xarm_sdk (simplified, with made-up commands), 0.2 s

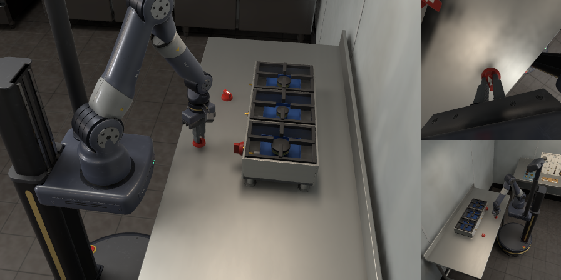R 297 242 51, 0 -7 -100, -63 -77 5, 12. Base. Camera 516 -898 1095, -12 73 -67, 99 15 0
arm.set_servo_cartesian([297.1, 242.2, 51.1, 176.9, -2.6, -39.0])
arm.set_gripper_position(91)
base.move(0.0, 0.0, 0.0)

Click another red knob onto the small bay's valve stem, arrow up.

arm.set_servo_cartesian([290.9, 216.7, 62.2, 166.4, -12.8, -32.6])
arm.set_gripper_position(0)
